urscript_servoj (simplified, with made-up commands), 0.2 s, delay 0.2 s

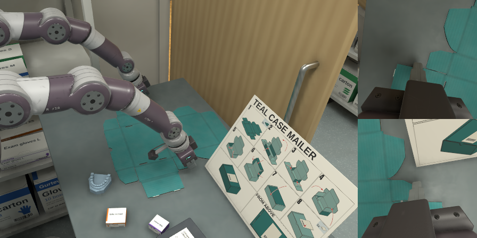R joints 0 71 15 52 -1 19 1, 667 -192 33, 39 0 -92, -1 -100 0, 0. L joints 0 72 14 51 0 21 0, 669 185 31, 37 0 -93, -1 -100 0, 0. Torso joints 826. Base. Camera 266 -808 846, 38 67 -64, 89 -46 4
right: servoj([0.0037, 1.2320, 0.2639, 0.9163, -0.0108, 0.3259, 0.0187])
right: rq_move(255)
left: servoj([-0.0075, 1.2610, 0.2434, 0.8824, -0.0063, 0.3683, 0.0027])
left: rq_move(255)
set_torso([0.826])
set_base([0.000, 0.000, 0.0000])

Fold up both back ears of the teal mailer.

right: servoj([-0.0039, 1.2002, 0.3074, 0.9497, -0.1118, 0.2391, 0.1487])
left: servoj([-0.0082, 1.2840, 0.2400, 0.8586, 0.0234, 0.3348, -0.0487])
set_base([0.000, 0.000, 0.0001])
